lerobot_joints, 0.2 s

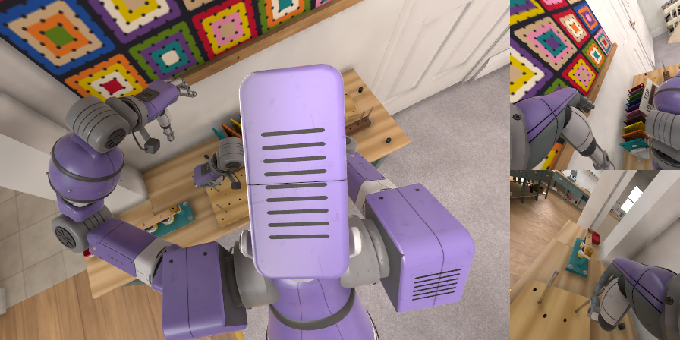R joints 80 0 -73 96 54 -66 -1, 363 233 94, 1 7 -100, 6 100 7, 0, tips 19 37 106, 19 53 108, 7 45 63, -11 43 56. L joints 107 60 -34 123 -92 94 -159, 441 197 407, 17 0 -98, -81 58 -14, 96, tips 15 12 123, 21 -106 124, 4 -106 125, -13 -107 122. Torso joints 426. Base. Camera 59 5 926, 36 8 -93, -19 -97 -16
{"right_j1.pos": 80.2, "right_j2.pos": -0.2, "right_j3.pos": -73.2, "right_j4.pos": 96.3, "right_j5.pos": 54.3, "right_j6.pos": -66.1, "right_j7.pos": -1.3, "right_grip.pos": 0, "right_thumb_x.pos": 18.6, "right_thumb_y.pos": 37.1, "right_thumb_z.pos": 105.9, "right_index_x.pos": 19.1, "right_index_y.pos": 53.2, "right_index_z.pos": 107.9, "right_middle_x.pos": 6.8, "right_middle_y.pos": 44.8, "right_middle_z.pos": 63.1, "right_ring_x.pos": -10.7, "right_ring_y.pos": 43.5, "right_ring_z.pos": 55.7, "left_j1.pos": 106.9, "left_j2.pos": 60.4, "left_j3.pos": -34.2, "left_j4.pos": 122.8, "left_j5.pos": -91.8, "left_j6.pos": 93.5, "left_j7.pos": -158.6, "left_grip.pos": 100, "left_thumb_x.pos": 15.1, "left_thumb_y.pos": 12.0, "left_thumb_z.pos": 123.1, "left_index_x.pos": 21.1, "left_index_y.pos": -105.7, "left_index_z.pos": 124.2, "left_middle_x.pos": 4.0, "left_middle_y.pos": -106.2, "left_middle_z.pos": 125.3, "left_ring_x.pos": -12.5, "left_ring_y.pos": -106.9, "left_ring_z.pos": 121.5, "t1.pos": 425.9, "forward.pos": 0.0, "left.pos": 0.0, "turn_left.pos": 0.0}

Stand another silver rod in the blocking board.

{"right_j1.pos": 80.2, "right_j2.pos": -0.2, "right_j3.pos": -73.3, "right_j4.pos": 96.3, "right_j5.pos": 54.3, "right_j6.pos": -66.1, "right_j7.pos": -1.4, "right_grip.pos": 1, "right_thumb_x.pos": 18.5, "right_thumb_y.pos": 33.7, "right_thumb_z.pos": 105.9, "right_index_x.pos": 18.4, "right_index_y.pos": 56.5, "right_index_z.pos": 107.9, "right_middle_x.pos": 6.8, "right_middle_y.pos": 44.8, "right_middle_z.pos": 63.1, "right_ring_x.pos": -10.7, "right_ring_y.pos": 43.5, "right_ring_z.pos": 55.7, "left_j1.pos": 106.9, "left_j2.pos": 60.4, "left_j3.pos": -34.2, "left_j4.pos": 122.8, "left_j5.pos": -91.8, "left_j6.pos": 93.5, "left_j7.pos": -158.6, "left_grip.pos": 100, "left_thumb_x.pos": 15.1, "left_thumb_y.pos": 12.0, "left_thumb_z.pos": 123.1, "left_index_x.pos": 21.1, "left_index_y.pos": -105.7, "left_index_z.pos": 124.2, "left_middle_x.pos": 4.0, "left_middle_y.pos": -106.2, "left_middle_z.pos": 125.3, "left_ring_x.pos": -12.5, "left_ring_y.pos": -106.9, "left_ring_z.pos": 121.5, "t1.pos": 425.9, "forward.pos": 0.0, "left.pos": 0.0, "turn_left.pos": 0.0}
